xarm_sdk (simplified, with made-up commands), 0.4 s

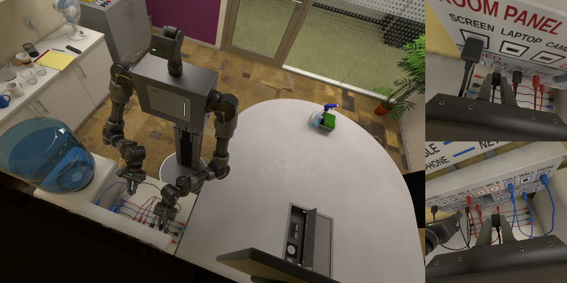R 506 -53 1101, 63 7 -77, 1 -100 -8, 19. L 589 140 982, 62 0 -79, 0 -100 1, 19. Base. Camera 702 331 2128, -52 -8 -85, -33 94 11
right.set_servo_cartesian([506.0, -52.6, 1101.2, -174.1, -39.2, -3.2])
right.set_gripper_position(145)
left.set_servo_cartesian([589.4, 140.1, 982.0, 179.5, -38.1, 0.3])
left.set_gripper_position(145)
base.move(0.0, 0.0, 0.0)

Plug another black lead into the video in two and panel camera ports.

right.set_servo_cartesian([506.0, -52.7, 1101.1, -174.0, -39.2, -3.2])
right.set_gripper_position(0)
left.set_servo_cartesian([602.6, 140.0, 982.7, 179.9, -38.0, -0.2])
left.set_gripper_position(0)
base.move(0.1, 0.0, 0.0)
